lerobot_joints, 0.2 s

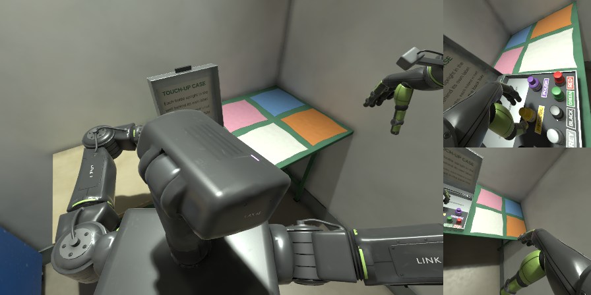R joints 24 117 20 92 116 -94 10, 315 -451 1197, 0 0 -100, 100 0 0, 96, tips 15 -12 123, 21 106 124, 4 106 125, -13 107 122, -28 104 102. L joints 94 20 -87 106 59 -80 72, 480 -33 902, 2 -1 -100, -96 29 -2, 42, tips 15 -18 124, 24 -75 126, 6 -76 125, -10 -40 66, -21 -39 60. Torso joints 293. Base. Camera -129 -58 1497, 73 1 -68, 1 -100 -1
{"right_j1.pos": 24.1, "right_j2.pos": 116.9, "right_j3.pos": 19.8, "right_j4.pos": 91.8, "right_j5.pos": 116.4, "right_j6.pos": -94.0, "right_j7.pos": 10.5, "right_grip.pos": 100, "right_thumb_x.pos": 14.9, "right_thumb_y.pos": -12.0, "right_thumb_z.pos": 123.1, "right_index_x.pos": 21.1, "right_index_y.pos": 105.6, "right_index_z.pos": 124.2, "right_middle_x.pos": 3.9, "right_middle_y.pos": 106.3, "right_middle_z.pos": 125.3, "right_ring_x.pos": -12.6, "right_ring_y.pos": 106.7, "right_ring_z.pos": 121.6, "right_little_x.pos": -28.2, "right_little_y.pos": 104.4, "right_little_z.pos": 102.2, "left_j1.pos": 94.5, "left_j2.pos": 19.6, "left_j3.pos": -86.7, "left_j4.pos": 106.1, "left_j5.pos": 59.5, "left_j6.pos": -80.0, "left_j7.pos": 72.1, "left_grip.pos": 44, "left_thumb_x.pos": 15.2, "left_thumb_y.pos": -18.1, "left_thumb_z.pos": 124.1, "left_index_x.pos": 24.1, "left_index_y.pos": -74.6, "left_index_z.pos": 125.5, "left_middle_x.pos": 5.7, "left_middle_y.pos": -75.5, "left_middle_z.pos": 125.2, "left_ring_x.pos": -10.1, "left_ring_y.pos": -40.5, "left_ring_z.pos": 65.8, "left_little_x.pos": -21.3, "left_little_y.pos": -39.1, "left_little_z.pos": 59.6, "t1.pos": 293.1, "forward.pos": 0.0, "left.pos": 0.0, "turn_left.pos": 0.0}

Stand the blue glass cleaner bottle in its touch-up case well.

{"right_j1.pos": 24.0, "right_j2.pos": 116.9, "right_j3.pos": 19.8, "right_j4.pos": 91.8, "right_j5.pos": 116.4, "right_j6.pos": -94.0, "right_j7.pos": 10.5, "right_grip.pos": 100, "right_thumb_x.pos": 14.9, "right_thumb_y.pos": -12.0, "right_thumb_z.pos": 123.1, "right_index_x.pos": 21.1, "right_index_y.pos": 105.6, "right_index_z.pos": 124.3, "right_middle_x.pos": 3.9, "right_middle_y.pos": 106.3, "right_middle_z.pos": 125.3, "right_ring_x.pos": -12.6, "right_ring_y.pos": 106.7, "right_ring_z.pos": 121.6, "right_little_x.pos": -28.2, "right_little_y.pos": 104.3, "right_little_z.pos": 102.2, "left_j1.pos": 95.3, "left_j2.pos": 19.4, "left_j3.pos": -85.9, "left_j4.pos": 105.7, "left_j5.pos": 60.7, "left_j6.pos": -80.8, "left_j7.pos": 71.5, "left_grip.pos": 44, "left_thumb_x.pos": 15.3, "left_thumb_y.pos": -18.2, "left_thumb_z.pos": 124.1, "left_index_x.pos": 24.1, "left_index_y.pos": -75.0, "left_index_z.pos": 125.5, "left_middle_x.pos": 5.7, "left_middle_y.pos": -75.4, "left_middle_z.pos": 125.1, "left_ring_x.pos": -10.2, "left_ring_y.pos": -40.6, "left_ring_z.pos": 65.2, "left_little_x.pos": -20.7, "left_little_y.pos": -38.6, "left_little_z.pos": 60.0, "t1.pos": 293.1, "forward.pos": 0.0, "left.pos": 0.0, "turn_left.pos": 0.0}
